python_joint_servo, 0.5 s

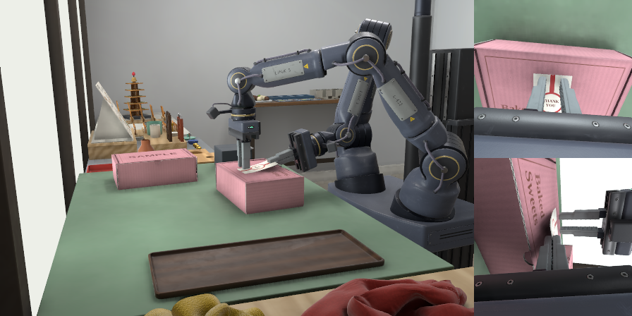R joints -86 42 -43 140 -126 50 80, 427 -39 98, 97 -1 -26, 26 0 97, 0. L joints -37 48 -8 64 -11 79 34, 514 -38 102, 0 0 -100, -1 -100 0, 20. Torso joints 351. Base. Camera 952 1089 377, -34 -92 -21, -94 35 -2
right.servo_j([-1.494, 0.731, -0.747, 2.435, -2.207, 0.873, 1.397])
right.gripper.move(0.000)
left.servo_j([-0.649, 0.842, -0.140, 1.114, -0.195, 1.382, 0.592])
left.gripper.move(0.020)
torso.move(0.351)
base.move(0.000, 0.000, 0.000)

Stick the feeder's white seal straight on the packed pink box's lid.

right.servo_j([-1.527, 0.721, -0.738, 2.457, -2.169, 0.883, 1.388])
right.gripper.move(0.012)
left.servo_j([-0.644, 0.847, -0.141, 1.139, -0.195, 1.350, 0.594])
